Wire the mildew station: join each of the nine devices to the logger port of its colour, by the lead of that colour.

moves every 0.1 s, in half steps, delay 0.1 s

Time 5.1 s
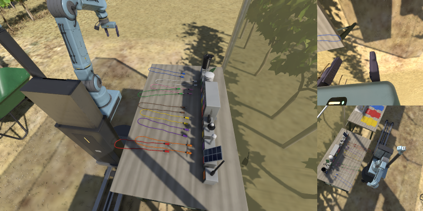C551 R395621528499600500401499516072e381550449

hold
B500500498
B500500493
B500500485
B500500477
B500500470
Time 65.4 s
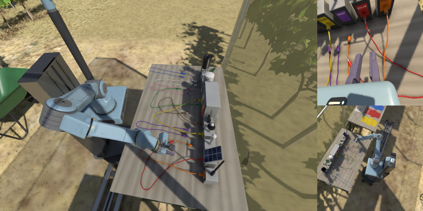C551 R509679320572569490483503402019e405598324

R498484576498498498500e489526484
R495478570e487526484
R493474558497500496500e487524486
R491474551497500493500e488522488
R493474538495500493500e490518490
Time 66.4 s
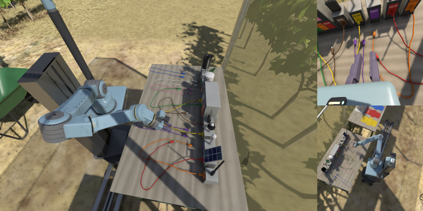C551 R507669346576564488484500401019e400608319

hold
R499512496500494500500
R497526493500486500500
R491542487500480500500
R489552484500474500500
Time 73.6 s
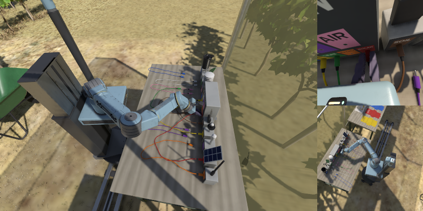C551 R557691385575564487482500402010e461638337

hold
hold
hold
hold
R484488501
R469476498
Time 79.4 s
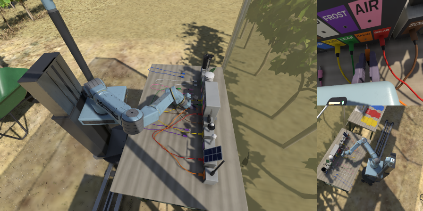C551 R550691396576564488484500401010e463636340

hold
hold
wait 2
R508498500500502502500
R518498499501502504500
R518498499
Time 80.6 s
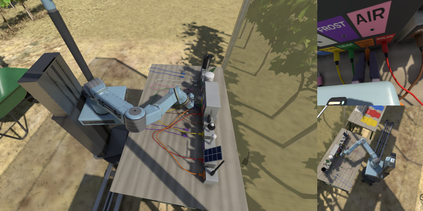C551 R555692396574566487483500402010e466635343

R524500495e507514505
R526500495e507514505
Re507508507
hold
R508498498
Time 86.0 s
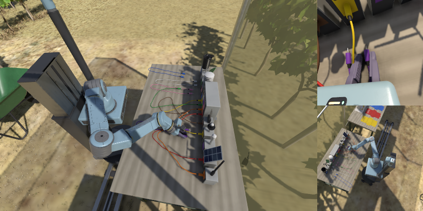C551 R529701351573564475468500405019e430642317

hold
R500500500500500500481
hold
hold
hold
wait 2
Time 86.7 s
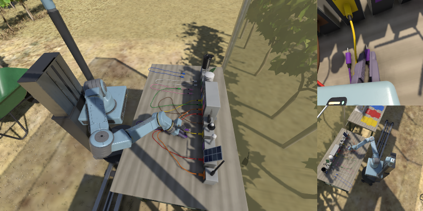C551 R529701351573564475468500405011e430642317

hold
hold
R498482498
R495460497
R495440497e488446502
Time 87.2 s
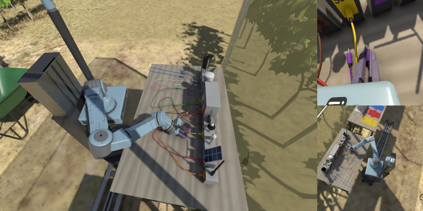C551 R529699351573564475468500405010e430641317

R500430492500498500500e484442503
R518444468500492500500e480456500
R537468440500484500500e484476499
R549502427500482500500e491504496
R546522432500482500500e504520497
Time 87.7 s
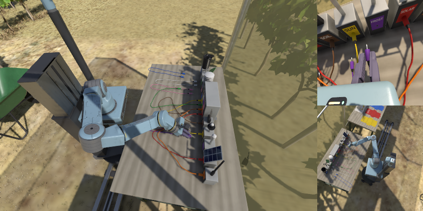C551 R534686342574564481476500403010e426629317

R533532451500486500500
R522528467500492500500
R511516484500496500500
hold
hold
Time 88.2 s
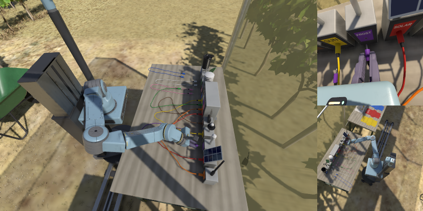C551 R541692332576564488485500401010e427633317

hold
R510500498500502502500
R520498496501502504500
R522498498
R518500499
R518500497
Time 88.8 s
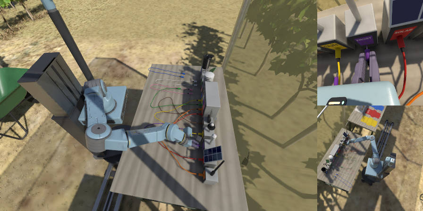C551 R544692332575566488484500401010e431631319

R520500496
R526500495
R527500495e522510508
R526500495498502498500
R518500497
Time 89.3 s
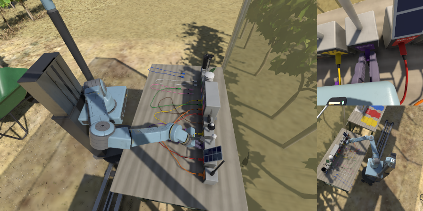C551 R548692331574566488484500401010e435630321

R508500498
R502500500
R498500500
R496500501
hold
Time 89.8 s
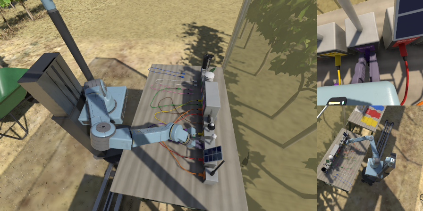C551 R548692331574566487483500401010e434631321

hold
R496500501500500500510
R496500501500500500508
hold
hold
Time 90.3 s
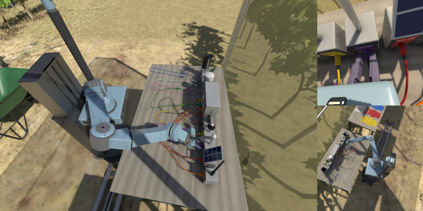C551 R547692331574565487483500401021e434632320

hold
hold
R486488501
R473476505
R457468518
R451470540500502500500
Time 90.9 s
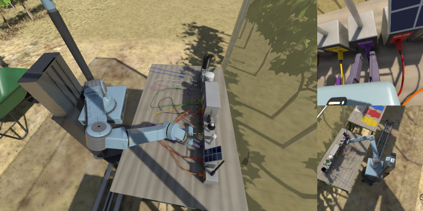C551 R543688332575565487483500401019e431629320

R452484560500506500500e476492492
R457500573500510500500e493508495
R459510581502510498500e506514499
R461510581502510498500e515510503
R462518579500508500500e523512506
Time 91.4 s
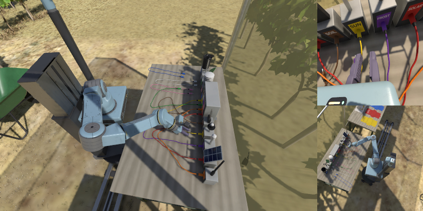C551 R531686350574565482476500403019e426627318

R465524570500508500500e528520507
R476528547e523524506
R487532527500502500500
R496522509500502500500
hold
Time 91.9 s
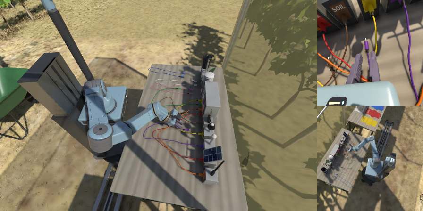C551 R524693364573564478472500404019e432633319

hold
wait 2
R516510497
R532520496
R540526494500498500500
R535528493
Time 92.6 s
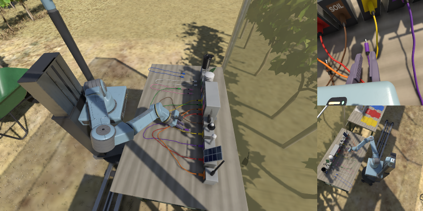C551 R527695363573564478471500404019e435635320

R523528494
R512522498
R504512499
hold
R500502500500500500482
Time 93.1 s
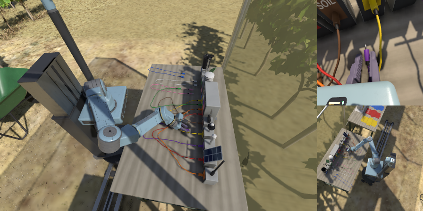C551 R533702362574564479472500404019e438640321

hold
hold
hold
hold
hold
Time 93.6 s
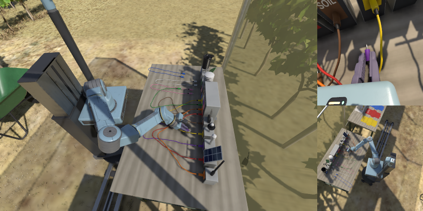C551 R533702362574564479472500404010e438641321

hold
hold
R496480501e496488499
R497456505
R504432520500498500500
R515422538e518434521
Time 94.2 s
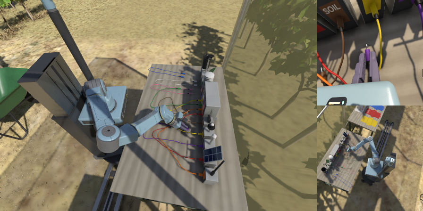C551 R532697362574564479472500404010e438637321

R528434562500494500500
R540458580500492500500
R546474589500492500500e569482552
R546478591500492500500e569494554
R546480593500490498500
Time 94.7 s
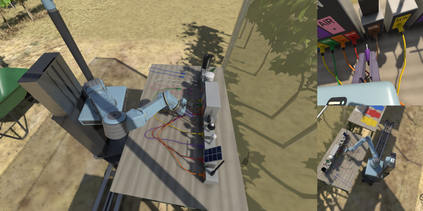C551 R541683380575564483477500403010e450625331

R546482589500492498500
R536486570500494500500e548496548
R524490550500494500500
R511496524
hold
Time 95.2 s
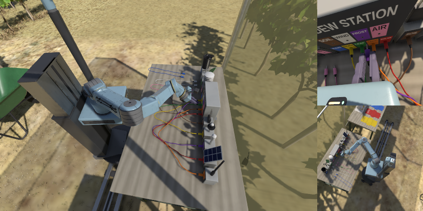C551 R551678400576564488484500401010e464623344

hold
hold
hold
R508500498500502502500
R518500497
R520500496500502502500
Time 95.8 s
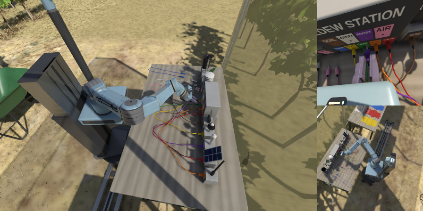C551 R552678401576564488484500401010e465623345

R515502495
R514500497
R514500499
R516500497
R522502496e509514504
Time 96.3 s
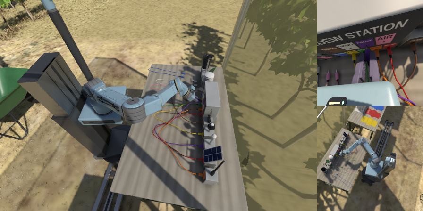C551 R556678400575565487483500401010e467623347

R524502495
R524502495
R518502497
hold
R510502498
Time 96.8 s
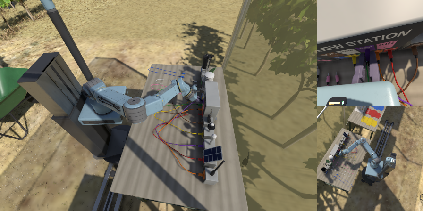C551 R559678400574566488484500401010e468625348

R504502499
R500502500
R498502500
hold
hold
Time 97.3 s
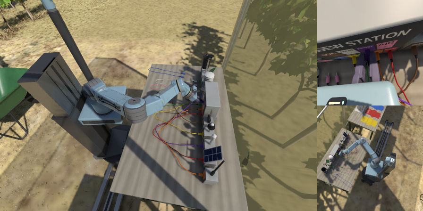C551 R559678400575565487483500401010e468625348

R498502500500500502510
R498502500500500502509
hold
R498500500
hold
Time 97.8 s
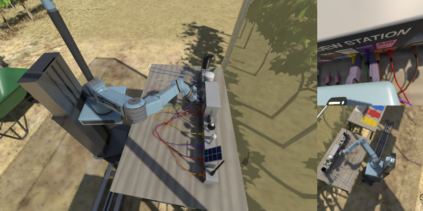C551 R559679400575565487483500401019e467625348

hold
hold
R484486501
R471474506
R467466529e495472507
R474472558
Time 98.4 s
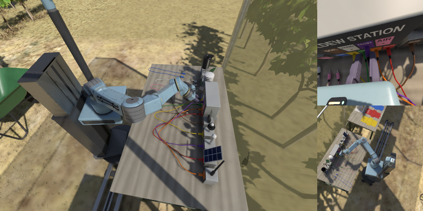C551 R555676400575565487483500401019e466621347

R489494582500498500500
R503518591500496500500e545508556
R508532596e553524565
R507534599500498498500e552526571
R507534599500496498500e548526572
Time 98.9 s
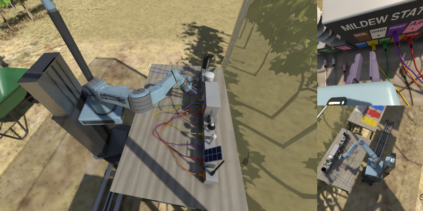C551 R553676422575565489485500401019e475620360

R508534594e545530573
R506534597500496500500e542530580
R507536599e536526581
R508532594e532530581
R506534597500496500500e528532582
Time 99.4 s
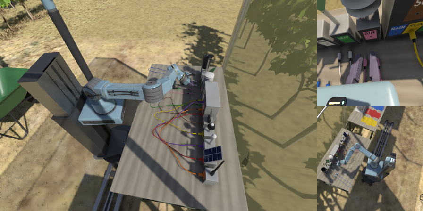C551 R555686448576565491488500401019e486627381

R506532595500496498500e524534583
R505530591502496498500e519536580
R505526570
R503518548
R501506526
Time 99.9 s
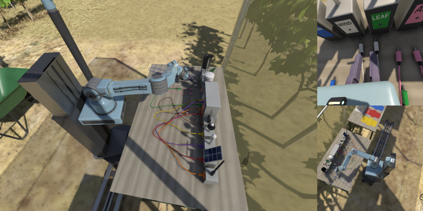C551 R557694472576564493490500400019e492636402

hold
hold
hold
hold
R502500500
hold
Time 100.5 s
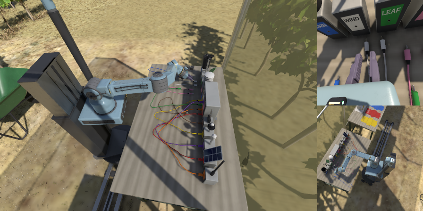C551 R557695476576564493491500400019e493637405

R502500500
hold
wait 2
R512508500500504500500
R527514501500508500500
R529520503500508500500
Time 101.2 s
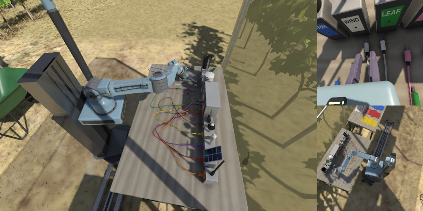C551 R558696475576564492489500401019e493638406

R525522501500508500500
R518522501
R510520500e500520502
R502512500e502518502
R500504500
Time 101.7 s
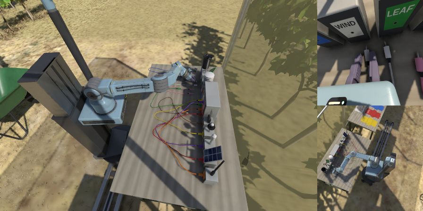C551 R564702476576564488484500401019e493643411

hold
R500500498500500500481
hold
R500500500
hold
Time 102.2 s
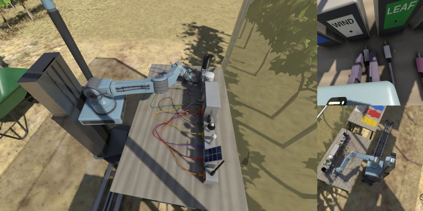C551 R564702476576564488484500401012e493644411

hold
hold
hold
hold
hold
R494478503
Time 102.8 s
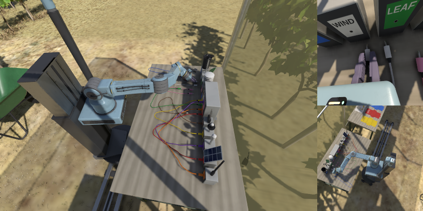C551 R564702476576564488484500401010e493644411

R491456508
R497450517
R505462526
R506478519
hold
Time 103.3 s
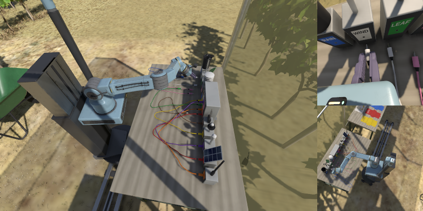C551 R564692480576564488484500401010e493638413

R502500500
hold
hold
R508502498
R518504497500500502500
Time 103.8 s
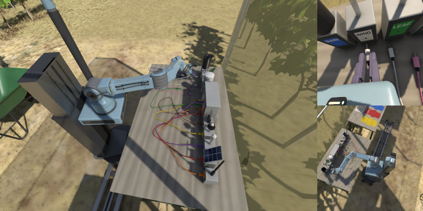C551 R564692480576564488484500401010e493637414

R520502496
R516500499e500512502
R514500499
R514500497
R520498496
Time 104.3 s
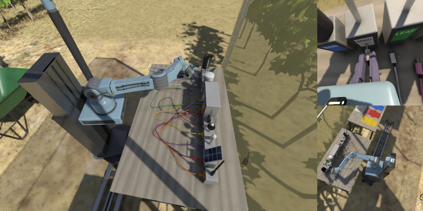C551 R568693479575565488484500401010e493640415

R522502496
R522502496
R526502495
R522502496
R518502497
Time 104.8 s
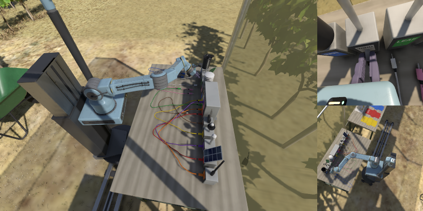C551 R571692479574566488484500401010e493640416

R510502498
R504502499
R500502500
R498502500
hold
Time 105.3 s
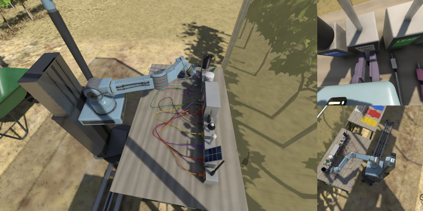C551 R571693479575565488484500401010e493640416

hold
R498502500500500502510
R498502500500500502508
R498500500
hold
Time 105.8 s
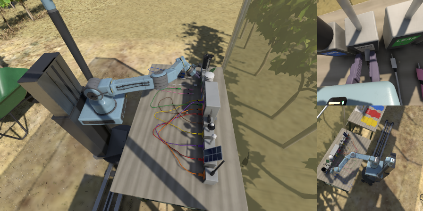C551 R571693479575565488484500401019e493640416

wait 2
R484486501
R467472498
R451466479500500498500e496464456
R443474458e494464438
R448504441e495482432
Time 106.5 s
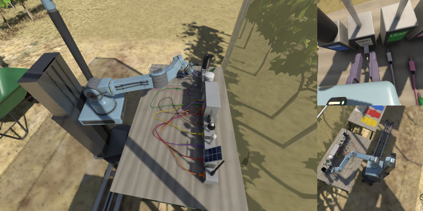C551 R565688477575565488485500401019e493635411

R458536439e496504438
R475550456e498516458
R485544474500500498500e500520478
R494526491e500514492
R499510496e502510500
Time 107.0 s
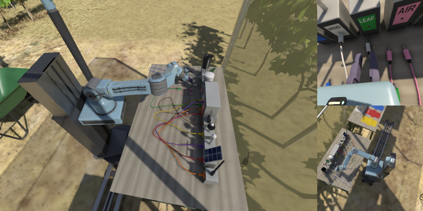C551 R555695465576564488485500401019e492635398

hold
R500500500
R502500502
R514506499
R528512499
